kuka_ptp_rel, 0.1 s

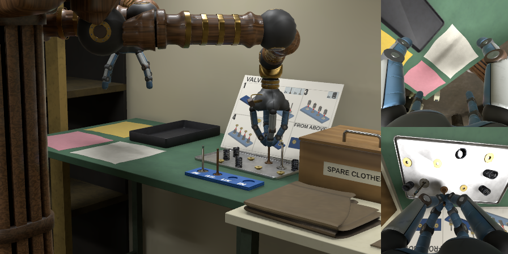R joints 47 92 -105 88 92 -75 -4, 750 -315 923, 0 0 -100, 71 70 -1, 1, tips 0 -10 179, 9 0 179, 0 11 180, -12 0 179. L joints -61 92 82 119 -95 -96 31, 587 199 1094, 0 0 -100, 0 -100 0, 195, tips 0 110 179, 110 0 179, 0 -110 179, -110 0 179. Torso joints 333. Base. Camera -951 -1441 1377, 74 64 -20, 66 -75 0

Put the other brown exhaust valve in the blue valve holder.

R: PTP_REL {A1 0.09, A2 0.26, A3 0.35, A4 0.12, A5 0.22, A6 -0.35, A7 -0.01}
R: GRIP(0.0)
